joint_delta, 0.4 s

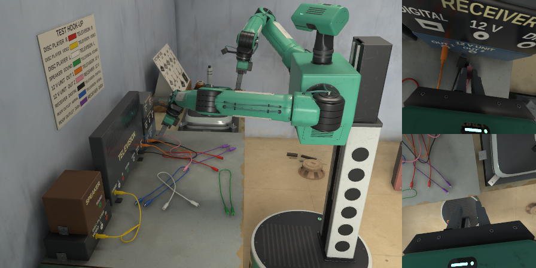R joints 135 53 -108 139 -67 82 -99, 373 -199 268, 15 1 -99, 0 -100 -1, 30. L joints 92 -7 -112 60 72 -62 77, 737 -130 40, 49 0 -87, 0 -100 0, 10. Torso joints 532. Base. Camera 357 1402 809, 11 -89 -44, -99 -11 -2

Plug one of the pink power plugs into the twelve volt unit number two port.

L498498500495499501499490 B500500500
